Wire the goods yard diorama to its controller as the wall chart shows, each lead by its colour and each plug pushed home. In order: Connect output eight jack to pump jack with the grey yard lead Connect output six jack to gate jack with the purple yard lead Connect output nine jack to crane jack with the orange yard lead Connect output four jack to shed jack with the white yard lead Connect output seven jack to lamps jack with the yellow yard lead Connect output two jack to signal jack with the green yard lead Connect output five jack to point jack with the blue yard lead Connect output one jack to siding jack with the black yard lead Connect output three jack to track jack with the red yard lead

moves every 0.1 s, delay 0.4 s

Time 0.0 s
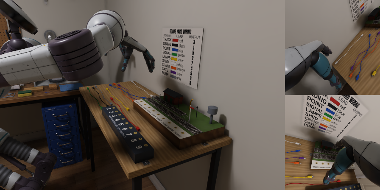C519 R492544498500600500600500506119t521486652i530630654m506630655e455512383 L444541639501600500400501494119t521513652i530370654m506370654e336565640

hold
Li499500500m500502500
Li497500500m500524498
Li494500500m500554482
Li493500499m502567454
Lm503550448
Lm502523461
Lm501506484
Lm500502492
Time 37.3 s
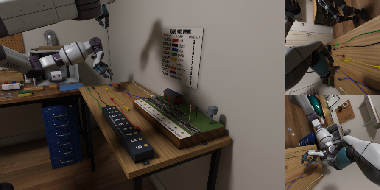C519 R442489559521590538413500549000t523545653i526571655m509556579e450472423 L441569571569571487532486594018t519470653i523417654m509445585e320556559

Lt501498500m500499502
Lm500499502
hold
hold
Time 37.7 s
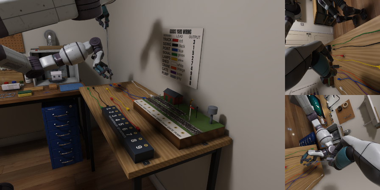C519 R442489559521590538413500549000t523545653i526571655m509556579e450472423 L441569571569571487532486594018t520469653i523415655m509447591e320556559

hold
hold
hold
hold
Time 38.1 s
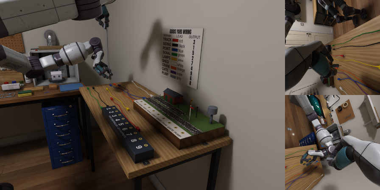C519 R442489559521590538413500549000t523545653i526571655m509556579e450472423 L441569571569571487532486594017t521468653i523415655m509446592e320556559

hold
hold
hold
hold
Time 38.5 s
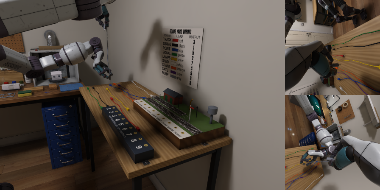C519 R442489559521590538413500549000t523545653i526571655m509556579e450472423 L441569571569571487532486594017t521468653i523415655m509446592e320556559

hold
hold
hold
hold
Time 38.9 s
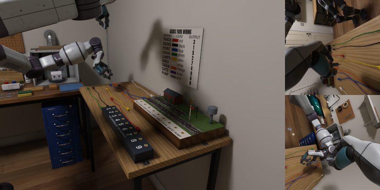C519 R442489559521590538413500549000t523545653i526571655m509556579e450472423 L441569571569571487532486594017t521468653i523415655m509446592e320556559

hold
hold
hold
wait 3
L499501501496500496500t500497500i500504500
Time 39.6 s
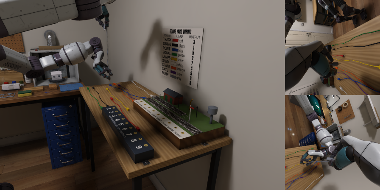C519 R442489559521590538413500549000t523545653i526571655m509556579e450472423 L441569571569571487532486594017t521468653i523415655m509446592e320556559

L498503502492500493500t500498500i500503500
L497505503490500491500t501491498i501510498m500500498
L498504503490501490500t500498500i500503500m500499501e493511495
L498504502490501490500t501497499i501504499m500499500
L499503501490501491500t501491498i502509498m500500498
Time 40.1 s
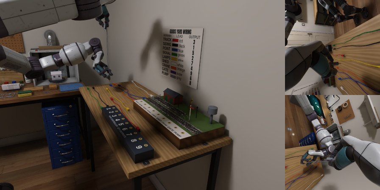C519 R442489559521590538413500549000t523545653i526571655m509556579e450472423 L441570571572567483532490594014t521466653i523418655m509446592e319558558

L499502500494500495500t500500501i500499500m500500501
L500501500498500498500t500497500i500503500m500501500
Lt499506502i498493502m500500502
Lt499501501i499498501
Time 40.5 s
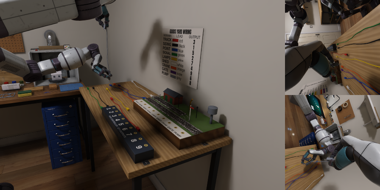C519 R442489559521590538413500549000t523545653i526571655m509556579e450472423 L440570572580553473532499595006t522461652i524424654m509445592e317563556

Lt499497501i500501501
Lt500494500i501505500
Lt500493500i501506500
Lt500494500i501506500
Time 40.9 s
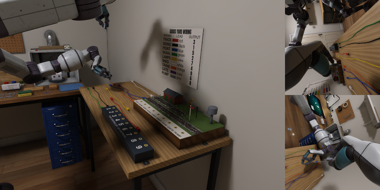C519 R442489559521590538413500549000t523545653i526571655m509556579e450472423 L440571572581551472532500595007t521462653i523422655m509446593e317564555

Lt500498499i500502499
Lt501491497i501509497m500500498
Lt502483493i503517493m500501496
Lt503478492i504522492
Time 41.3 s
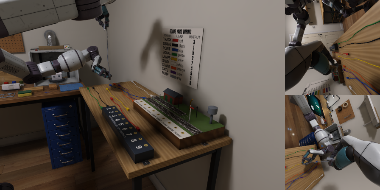C519 R442489559521590538413500549000t523545653i526571655m509556579e450472423 L440571572581551472532500595000t521456654i524427656m509446593e317564555

Lm500500496
Lm500500496
Lm500500496
Lm500500496
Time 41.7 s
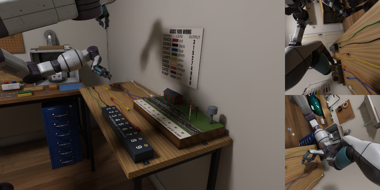C519 R442489559521590538413500549000t523545653i526571655m509556579e450472423 L440571572581551472532500595000t521454653i525428655m509446589e317564555

Lt502484495i502516494
Lt501495498i501505498m500500501
Lt500501500i500499500m500500503
hold
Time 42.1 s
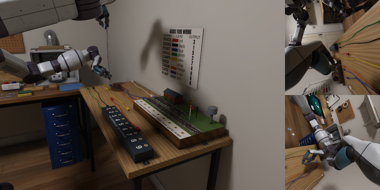C519 R442489559521590538413500549000t523545653i526571655m509556579e450472423 L440571572581551472532500595000t521455653i525429655m509446585e317564555

Lt500501500i500499500m500500501
hold
Lt500503500i500498500
Lt500507500i499493500m500500502
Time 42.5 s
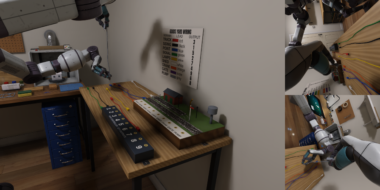C519 R442489559521590538413500549000t523545653i526571655m509556579e450472423 L440571572581551472532500595000t521456653i525427655m509446586e317564555

Lt500511500i498490500m500500504
Lm500500505
Lm500500503
Lm500499503
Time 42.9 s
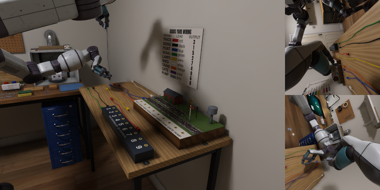C519 R442489559521590538413500549000t523545653i526571655m509556579e450472423 L440571572581551472532500595004t521459653i525424655m509446587e317564555

hold
hold
hold
hold
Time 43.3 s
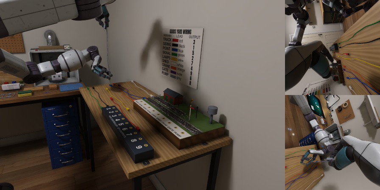C519 R442489559521590538413500549000t523545653i526571655m509556579e450472423 L440571572581551472532500595016t521468653i523416655m509446591e317564555

L501499499505500504500t500496500i500505500
L503499498510499507500t500498500i500503499
L504497497512499508500t501491498i501510497m500500498
L503498496512499509500t500498500i500502500m499500500
L503498497512499509500t500497500i500503500
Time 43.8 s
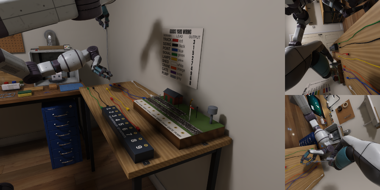C519 R442489559521590538413500549000t523545653i526571655m509556579e450472423 L440571572580554473532499595016t521468653i523417655m509445593e317563556

L503499497511499508500t501492498i501508498m500500498
L502499498507500505500t500500501i500499501m500500501
hold
Lt499505502i499493502
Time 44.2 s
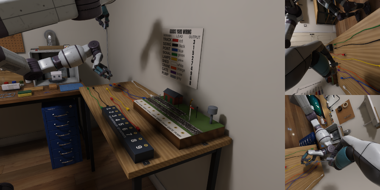C519 R442489559521590538413500549000t523545653i526571655m509556579e450472423 L441571571573567485532486594009t522463653i523422654m508445592e318558559

Lt499500500i500501500
Lt500495500i501505500
Lt500493500
Li500505500
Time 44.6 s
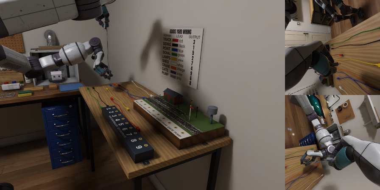C519 R442489559521590538413500549000t523545653i526571655m509556579e450472423 L442570571570571490532482593009t521463653i523421655m508445593e319556559

Lt500495500i500506500
Li500504500
Lt501492497i502508497m500500498
Lt502483494i503515494m500501496
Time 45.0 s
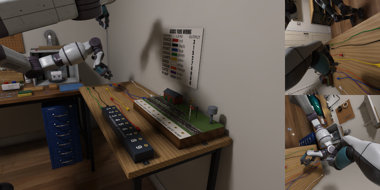C519 R442489559521590538413500549000t523545653i526571655m509556579e450472423 L442570571570571490532482593001t521457654i524426655m508445593e319556559

Lt503477491i504521491
Lm500500496
Li503522491m500500496
Lm500500496
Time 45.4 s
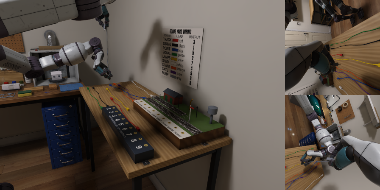C519 R442489559521590538413500549000t523545653i526571655m509556579e450472423 L442570571570571490532482593000t521455653i525428655m508446591e319556559

Lm500500496
hold
R500501498 L501499500m500500496
R502508486e512502481 L504492500
